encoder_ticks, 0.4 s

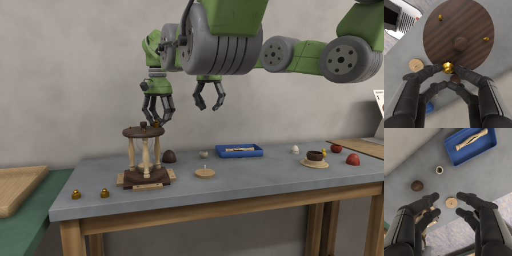R joints -2 15 71 27 120 148 -93, 592 -175 227, 0 1 -100, -82 -58 0, 32, tips 19 -24 146, 18 24 146, -18 24 146, -18 -23 146. L joints -18 31 50 24 48 -132 -87, 621 25 187, 0 0 -100, 89 45 0, 18, tips 18 16 146, 18 -18 146, -18 -7 143, -18 5 143. Torso joints 826. Base. Camera -131 440 334, 79 -58 -20, -60 -80 -1
2021,2218,2858,2355,3412,3737,987,32,19,-24,146,18,24,146,-18,24,146,-18,-23,146,1846,2405,2614,2317,2596,548,1057,18,18,16,146,18,-18,146,-18,-7,143,-18,5,143,826,0,0,2048

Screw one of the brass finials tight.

2021,2219,2857,2355,3412,3737,987,32,19,-25,146,18,24,146,-18,23,146,-18,-23,146,1840,2354,2595,2440,2666,449,494,3,18,6,142,18,-3,141,-18,-2,141,-18,0,140,826,0,0,2048
